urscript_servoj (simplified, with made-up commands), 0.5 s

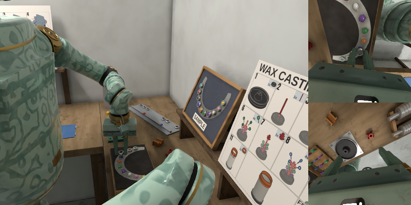R joints 61 59 -58 103 112 -116 81, 456 -342 962, 0 0 -100, -8 -100 0, 110. L joints 50 43 -73 129 96 -119 33, 312 157 885, -1 0 -100, -100 -6 1, 21. Torso joints 366. Base. Camera 417 -594 1394, 2 92 -39, 100 -1 1
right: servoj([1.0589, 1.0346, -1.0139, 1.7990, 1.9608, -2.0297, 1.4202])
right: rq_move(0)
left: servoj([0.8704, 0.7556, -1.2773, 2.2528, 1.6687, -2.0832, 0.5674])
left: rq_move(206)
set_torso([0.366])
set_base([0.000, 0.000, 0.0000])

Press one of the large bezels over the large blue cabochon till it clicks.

left: servoj([0.8566, 0.7457, -1.2787, 2.2392, 1.6464, -2.0719, 0.5553])
left: rq_move(255)
set_base([0.000, 0.000, -0.0004])
